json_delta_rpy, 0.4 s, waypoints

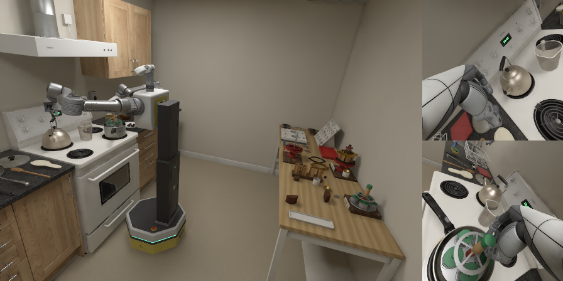R 529 -146 1159, 0 0 -100, 62 78 0, 22, tips 15 28 134, 26 68 135, 7 65 135, -11 46 60. L 591 395 1241, 0 0 -100, -96 30 0, 17, tips 16 -28 122, 18 -74 124, 7 -47 80, -11 -44 71. Base. Camera -872 1585 1772, 23 -90 -37, -96 -28 9

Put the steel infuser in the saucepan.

{"right": {"position": {"x": -1.0, "y": -0.1, "z": -43.3}, "rotation": {"roll": 0.0, "pitch": -0.1, "yaw": 0.0}, "grip": 0.06, "thumb": {"thumb_x": -7.0, "thumb_y": 32.0, "thumb_z": -12.0}, "index": {"index_x": -3.3, "index_y": -19.9, "index_z": -8.0}, "middle": {"middle_x": -1.1, "middle_y": -13.4, "middle_z": -6.3}, "ring": {"ring_x": 0.0, "ring_y": -0.2, "ring_z": -0.3}}, "left": {"position": {"x": -0.9, "y": -0.4, "z": 0.6}, "thumb": {"thumb_x": 0.1, "thumb_y": -0.9, "thumb_z": 0.7}, "index": {"index_x": -0.1, "index_y": -0.4, "index_z": 0.0}, "middle": {"middle_x": 0.4, "middle_y": 0.0, "middle_z": 0.1}, "ring": {"ring_x": 0.0, "ring_y": 0.0, "ring_z": -0.4}}, "base": {"forward": -0.1, "left": 0.0, "turn_left": 0.0}}
